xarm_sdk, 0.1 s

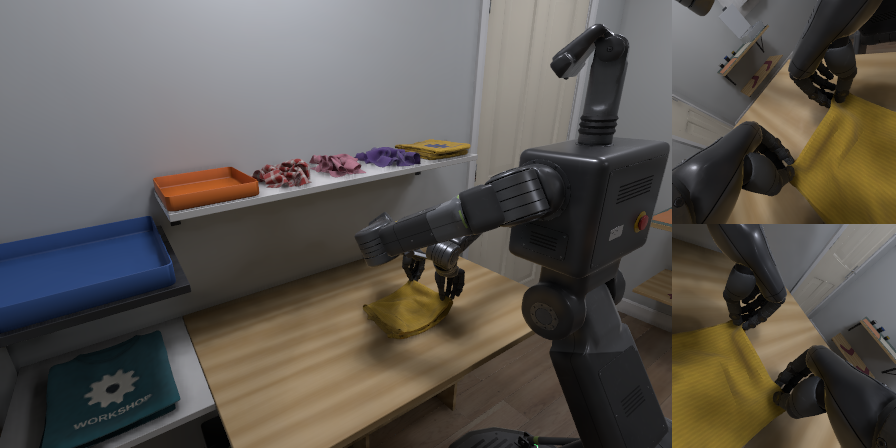R 304 82 858, 0 -1 -100, 50 -87 0, 1, tips 15 37 125, 22 54 126, 4 53 127, -13 47 122, -28 48 109. L 440 82 857, 0 0 -100, 41 91 0, 0, tips 16 -39 123, 22 -53 126, 4 -50 125, -13 -47 122, -27 -49 109. Base. Camera -410 877 1493, 81 -47 -35, -52 -85 -5
right.set_servo_cartesian([303.7, 82.1, 858.0, 179.8, 0.2, 30.1])
right.set_gripper_position(8)
right.move_thumb(15.4, 37.5, 124.6)
right.move_index(22.2, 54.2, 126.3)
right.move_middle(4.3, 52.5, 126.8)
right.move_ring(-12.7, 47.4, 121.9)
right.move_little(-28.0, 48.5, 109.1)
left.set_servo_cartesian([439.9, 81.8, 857.4, 179.9, -0.3, 156.0])
left.set_gripper_position(0)
left.move_thumb(16.2, -39.3, 123.4)
left.move_index(22.1, -53.2, 125.9)
left.move_middle(3.7, -49.5, 125.2)
left.move_ring(-12.8, -47.0, 121.8)
left.move_little(-27.1, -48.5, 109.0)
base.move(0.0, 0.0, 0.0)

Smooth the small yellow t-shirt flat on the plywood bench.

right.set_servo_cartesian([299.0, 79.5, 884.9, 180.2, 0.0, 33.0])
right.set_gripper_position(0)
right.move_thumb(16.8, 56.5, 117.2)
right.move_index(20.5, 42.4, 121.8)
right.move_middle(4.7, 44.7, 123.2)
right.move_ring(-12.6, 47.7, 121.8)
left.set_servo_cartesian([433.7, 85.8, 884.1, 179.9, -0.2, 159.1])
left.move_thumb(17.0, -54.1, 117.6)
left.move_index(20.4, -41.8, 121.4)
left.move_middle(4.2, -45.3, 123.0)
left.move_ring(-12.8, -46.9, 121.8)
left.move_little(-27.0, -48.5, 109.0)
base.move(0.1, 0.0, 0.0)
